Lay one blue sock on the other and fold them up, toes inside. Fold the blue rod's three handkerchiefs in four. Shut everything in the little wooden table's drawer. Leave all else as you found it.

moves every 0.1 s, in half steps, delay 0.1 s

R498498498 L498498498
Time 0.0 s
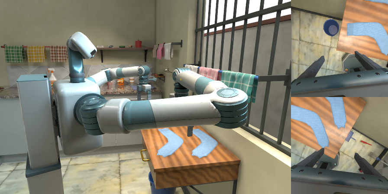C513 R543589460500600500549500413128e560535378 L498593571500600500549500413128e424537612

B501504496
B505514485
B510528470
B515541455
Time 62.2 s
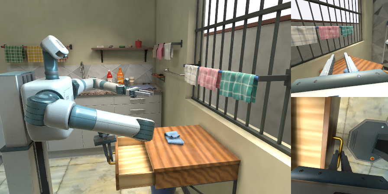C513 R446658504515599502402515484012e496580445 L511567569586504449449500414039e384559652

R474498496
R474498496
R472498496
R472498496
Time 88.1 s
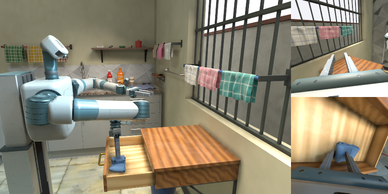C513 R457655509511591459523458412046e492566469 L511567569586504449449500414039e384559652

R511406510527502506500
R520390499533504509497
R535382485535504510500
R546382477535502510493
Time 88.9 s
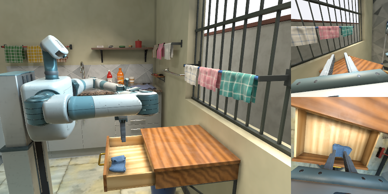C513 R467626508503599488523488404031e501548440 L511567568586504449449500414039e384559652

R557444462515500504500
R543460470512500504500
hold
R512488490
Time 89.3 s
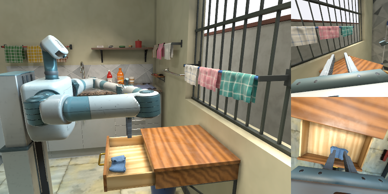C513 R476616502500600498524498403031e502544423 L511567568586504449449500414039e384559652

hold
hold
hold
B500499500
B504492500
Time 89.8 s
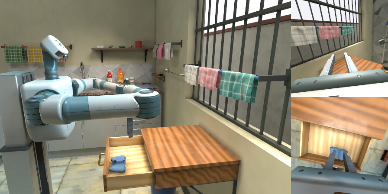C513 R478614501499600499524500403031e501544420 L511567569586504449449500414039e384559652

B512480500
B521466500
B527457500
B529452500
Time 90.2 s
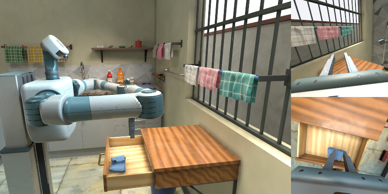C513 R480614498500600499524499403031e507544413 L514567565586503449449500414039e390559645

B527455500
B522463501
B514476501
hold
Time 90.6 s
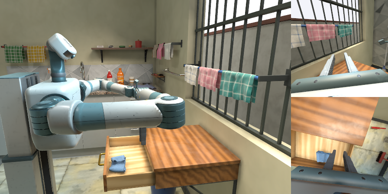C513 R496615479499600500524500403031e521544397 L530567546586504449449500414039e403559629

hold
hold
hold
hold
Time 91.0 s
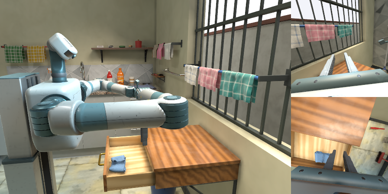C513 R498614476500600499524500403031e522544396 L532567544586504449449500414039e404559627

hold
hold
hold
hold
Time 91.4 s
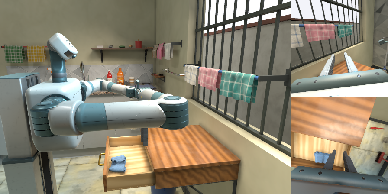C513 R499615476499600499524500403031e522544395 L532567544586504449449500414039e405559627

hold
hold
R498498498
R496498499504508503500
R491500503509514507500
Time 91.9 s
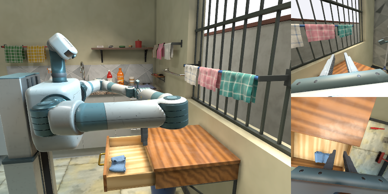C513 R498614476500600499524499403031e522544395 L532567544586504449449500414039e404559627

R493502507513522510500
R497504508516526513500
R502504511518530515500
R506504511518532515500
